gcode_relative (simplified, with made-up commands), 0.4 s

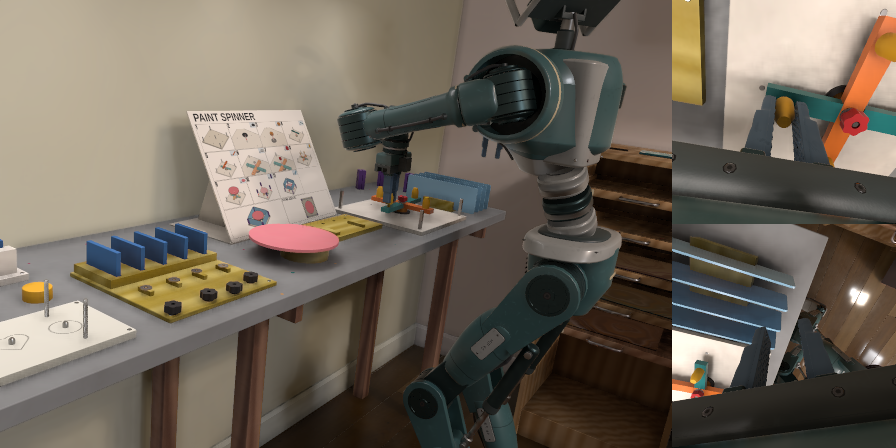R 285 -380 179, 0 0 -100, -87 -50 0, 29. L 410 -23 62, -1 -3 -100, 0 -100 3, 18. Base. Camera -350 1370 389, 53 -81 -25, -81 -57 10

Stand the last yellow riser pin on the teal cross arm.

T2 G91 G1 X0.1 Y0.2 Z-20.3 A-1.8 B0.1 C0.1 S8.9
